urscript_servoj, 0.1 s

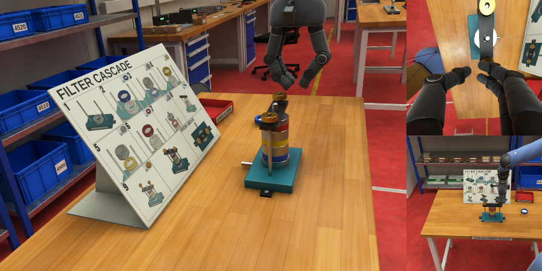R joints 130 24 -132 109 -57 27 -153, 738 -125 1039, -1 1 -100, 79 -62 -1, 12, tips 0 -18 176, 15 17 178, -15 17 178. Torso joints 656. Base. Camera 1040 574 1254, -11 -90 -41, -98 16 -9
servoj([2.2695, 0.4207, -2.2999, 1.8973, -0.9912, 0.4737, -2.6637])
rq_move(235)
set_thumb([0.000, -0.018, 0.176])
set_index([0.015, 0.017, 0.178])
set_middle([-0.015, 0.017, 0.178])
set_torso([0.656])
set_base([0.000, 0.000, 0.0000])

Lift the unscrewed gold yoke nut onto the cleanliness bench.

servoj([2.2387, 0.4459, -2.2381, 1.8830, -1.0680, 0.4559, -2.4753])
rq_move(197)
set_thumb([0.000, -0.031, 0.176])
set_index([0.015, 0.030, 0.178])
set_middle([-0.015, 0.030, 0.178])
set_base([0.000, 0.000, -0.0001])
